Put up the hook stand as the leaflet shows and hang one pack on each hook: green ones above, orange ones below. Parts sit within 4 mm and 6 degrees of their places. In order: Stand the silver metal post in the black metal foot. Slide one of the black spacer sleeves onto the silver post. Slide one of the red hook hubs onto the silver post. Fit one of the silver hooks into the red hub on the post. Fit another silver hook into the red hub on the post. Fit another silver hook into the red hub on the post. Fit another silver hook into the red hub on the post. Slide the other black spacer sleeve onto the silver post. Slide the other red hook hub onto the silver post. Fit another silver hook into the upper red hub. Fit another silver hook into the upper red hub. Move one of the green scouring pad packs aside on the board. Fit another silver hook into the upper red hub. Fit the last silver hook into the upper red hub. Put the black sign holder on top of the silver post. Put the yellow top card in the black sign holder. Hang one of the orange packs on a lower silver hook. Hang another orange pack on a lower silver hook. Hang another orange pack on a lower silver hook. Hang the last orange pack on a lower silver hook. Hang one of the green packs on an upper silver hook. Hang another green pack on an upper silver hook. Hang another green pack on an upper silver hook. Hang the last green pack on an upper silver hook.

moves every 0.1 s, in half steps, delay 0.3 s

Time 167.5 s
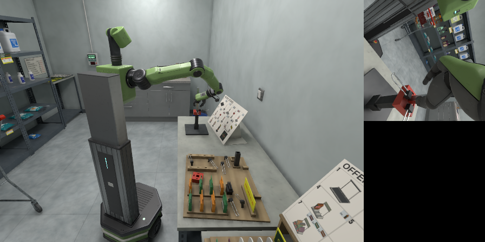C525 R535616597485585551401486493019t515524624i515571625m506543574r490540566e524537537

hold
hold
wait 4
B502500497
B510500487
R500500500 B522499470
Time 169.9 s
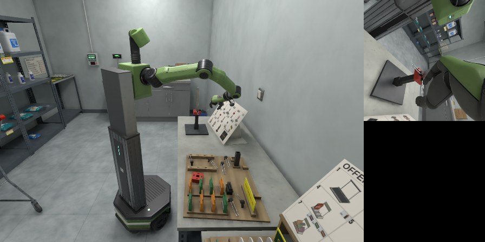C525 R565614576500584554405483526019t515524624i515571625m506543574r490540566e535536524

R498498499
hold
hold
R506504490497508503500t500499500i500501500
R512510476495516506500
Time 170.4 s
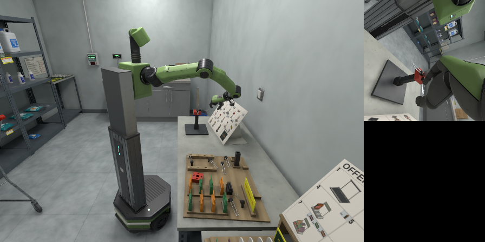C525 R566614576500584554405484526019t515524624i515571625m506543574r490540566e535536524

R518516463492524509500
R522518456491530511500
R523518454491532514500
R521520453491532514500i500499500
R519520453491532514500
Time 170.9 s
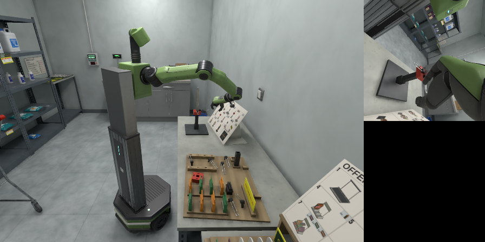C525 R568616571502586550409481537020t515523624i515572625m506544574r490540566e535539521

R516518453491532514500
R514518452491530514500
R513522451490530515500
R510522448491532516500
R507522448493532515500
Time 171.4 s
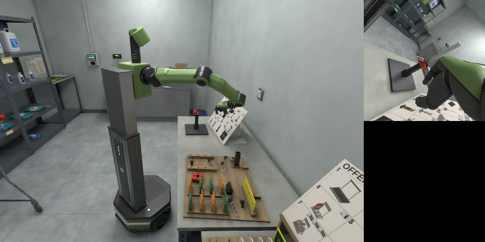C525 R574621558505590542427474564020t515523624i515571625m506544574r490540566e532546513

R506520450493530515500
R504520449494530516500
R501522449494530516500
R500522448493532518500
R498522446493530518500
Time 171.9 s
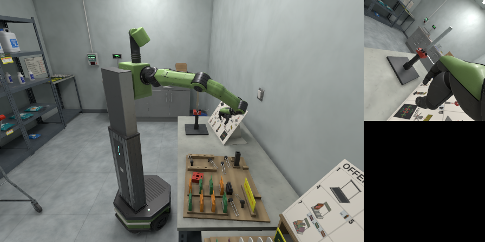C525 R576627543502594535453470583020t515523624i515571625m506544574r490540566e529553507

R497522448496530517500
R494522448496530517500
R491522448496530517500
R490522447496530517500
R488522448496530517500
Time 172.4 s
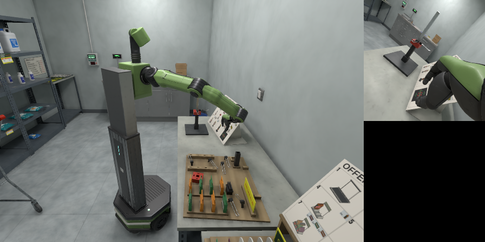C525 R576634528496595530484470594020t515523624i515571625m506544574r490540566e524559501

R485522446497530519500
R483522446497530519500
R480524446497530519500
R477524449497530519500
R477524452499530517500
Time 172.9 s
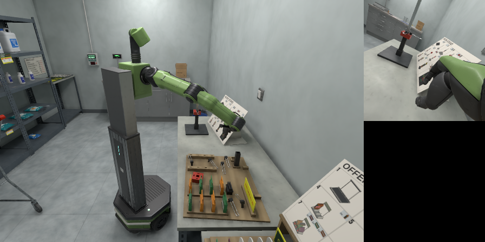C525 R573640513488595530516472595020t515523624i515571625m506544574r490540566e519566496

R477522452499530517500
R475522453499530517500
R473522451499530520500
R470522452499530520500
R470522452500530518500
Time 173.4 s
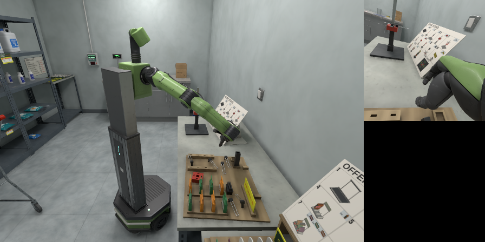C525 R566646499481592533546479586020t515523624i515571625m506544574r490540566e513572491

R469522453500530518500
R466522456500530518500
R471518466500522513500
R481512476501516508500
R490504487
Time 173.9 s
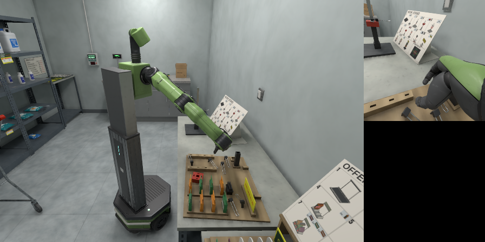C525 R558652486475588539572490569020t515523624i515571625m506544574r490540566e506578488

hold
hold
hold
hold
R496510505499498502500
R491520511496498502500
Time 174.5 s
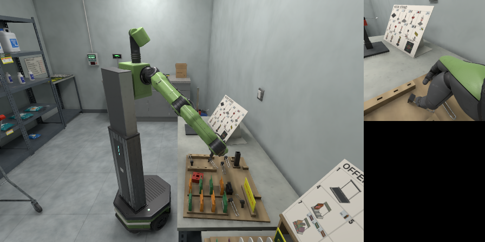C525 R553655481474586543581495559020t515523624i515571625m506544574r490540566e503581487

R490530515
R489536517497500500500
R489534517498500499500
R490528515498500499500
R493520512
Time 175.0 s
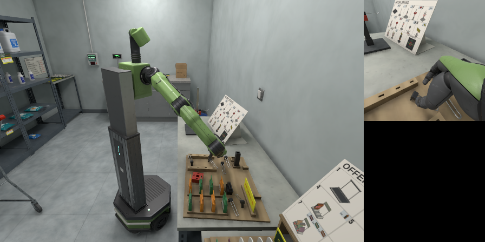C525 R551660483473587541580497560020t515523624i515571625m506544574r490540566e502580486

R494516508498502499500
R495514506
R495512506
R496508505
hold
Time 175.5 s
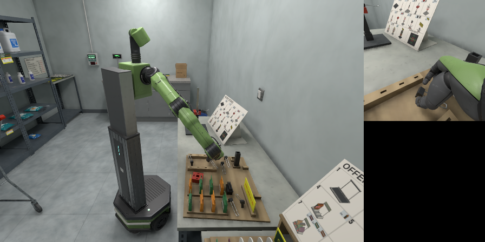C525 R549667486474588540580497559020t515523624i515571625m506544574r490540566e499582485

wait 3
Rt500504500i500497500
Rt500505500i500496500
hold
Rt499504500i499496500
Rt499504500i499496500
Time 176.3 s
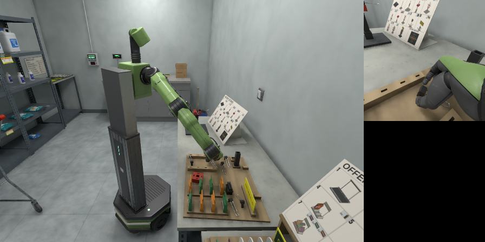C525 R549668487474588540581497559018t515524624i516570625m506544574r490540566e499582485

Rt500504500i500496500
Rt500504500i500495500
Rt500504500i500495500
Rt500504500i500495500
Rt500502499i500497499
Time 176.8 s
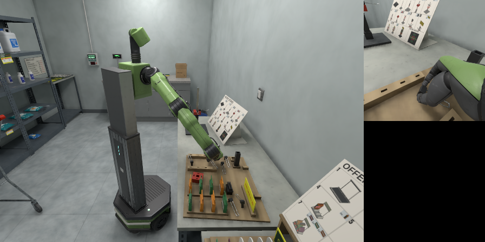C525 R549668487474588540581497559008t515531624i515565625m506544574r490540566e499582485

Rt500507497i501492497m500500498r500500498
Rt501513496i502487496m500500497r500500497
Rt501515496i502487496
Rt502514496m500500497r500500497
Rm500500497r500500497
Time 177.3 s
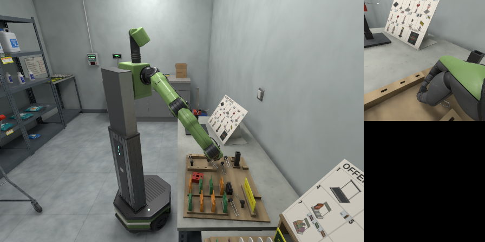C525 R549668487474588540581497559005t515532624i515561625m506544574r490540565e499582485

Rm500500497
Ri502487495m500500497r500501497
hold
Rm500500497r500501497
R500494500
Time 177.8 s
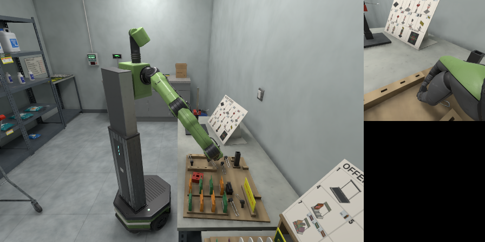C525 R549668487474588540581497559004t515533624i515561625m506544569r490540561e499582485

R500480500i502487496m500500497r500501498e500482500
R500464500e500464500
R499454502m500500497r500501499e500454500
R496452502e500454500
R499458502e498458499
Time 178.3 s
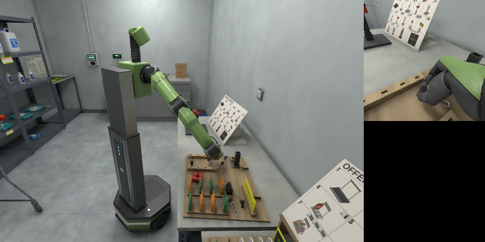C525 R549665487474588540580497559004t515533624i515561625m506544565r490542557e499581485

R499474502e498472499
hold
hold
hold
hold
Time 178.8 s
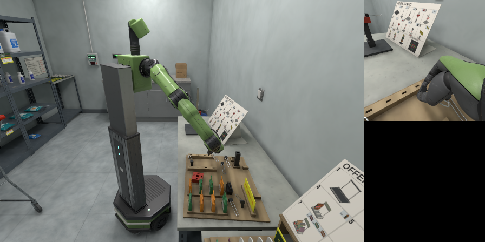C525 R548655487474588540581497559004t515534624i515561625m506544563r490542556e499570485

hold
R503474500505496504500
R504450501510490506500
R509430508514486509500
R515420520516480509500
R532428543513474500500
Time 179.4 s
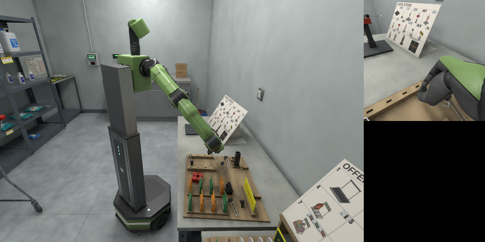C525 R549653487473587541580497560004t515534624i515561625m506544563r490542556e500569485

R548440561509470489500
R553444573507468485500
R552444575507470485500
R548440574507468485500
R542438572506468484500
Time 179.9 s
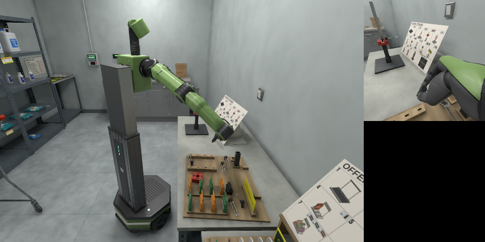C525 R557634497463582543564489576004t515534624i515561625m506544563r490542556e511561490

R539438572506468484500
R535438574506470484500
R531438575506470484500
R525436576504468485500
R518436575504468485500
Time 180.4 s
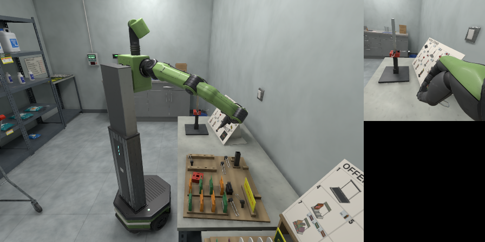C525 R569619515463585537538478590004t515534624i515561625m506544563r490542556e520552497

R514436574506468487500
R509434573504468485500
R506434570504468485500
R500436568503468487500
R494438566503468487500
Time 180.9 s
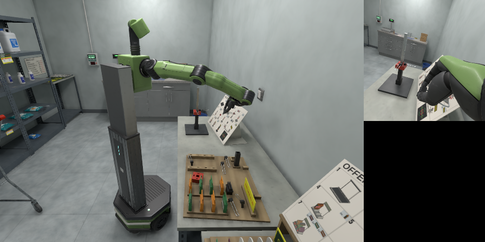C525 R575602535465589530507471595004t515534624i515561625m506544563r490542556e528540506

R492436566503466487500
R487436565503466487500
R484436562503466487500
R481436560500468487500
R478436557499468489500
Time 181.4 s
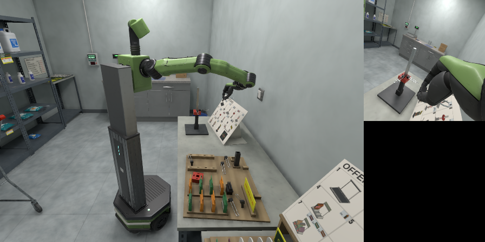C525 R576585553469593522473470591004t515534624i515561625m506544563r490542556e533527516

R475436555499466489500
R469440552499466489500
R463442553499466489500
R459444552498466490500
R456444549498466490500
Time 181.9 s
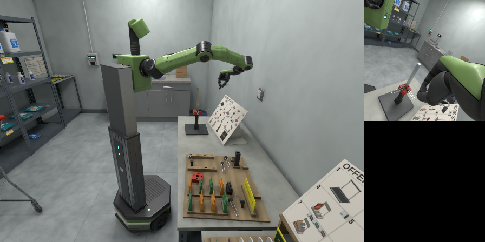C525 R571568570475596512443475578004t515534624i515561625m506544563r490542556e533512528

R454444545498468490500
R451446543495468491500
R448450540494466492500
R449454536494468492500
R460464526495474493500
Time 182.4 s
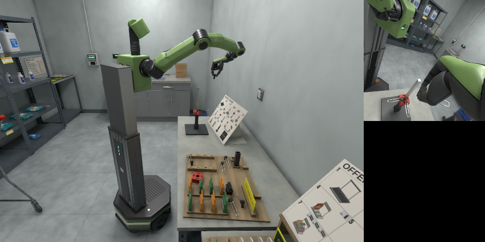C525 R561552583482598503419484556004t515534624i515561625m506544563r490542556e528497540

R472476515495482496500
R485490506
hold
R503500497
hold
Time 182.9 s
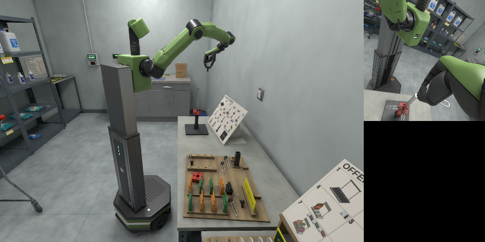C525 R549541592490599494406493534004t515534624i515561625m506544563r490542556e521485550

B500500501
B500500508
B500500521
R500500503500498500500 B500500536
B500500549
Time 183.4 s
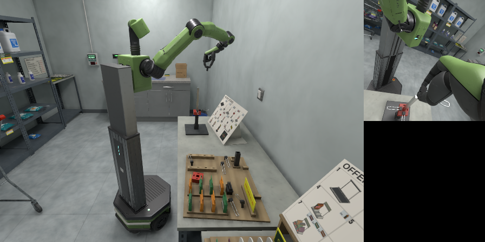C525 R549541592490599493406493533004t515534624i515561625m506544563r490542556e520484550

R498500506 B500500560
R496500505 B501500567
B501500571
B501500574
B501500571
